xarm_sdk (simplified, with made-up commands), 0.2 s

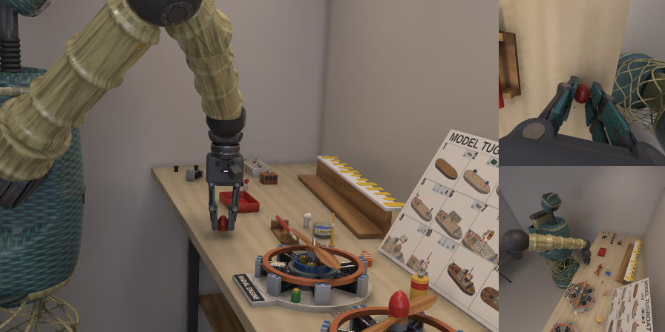R 508 -126 38, 0 0 -100, -99 13 0, 24. Camera 287 -1454 457, 20 96 -21, 98 -20 4
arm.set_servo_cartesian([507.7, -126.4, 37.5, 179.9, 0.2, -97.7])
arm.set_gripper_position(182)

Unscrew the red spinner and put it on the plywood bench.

arm.set_servo_cartesian([507.8, -126.7, 30.3, 180.0, 0.4, -97.6])
arm.set_gripper_position(137)
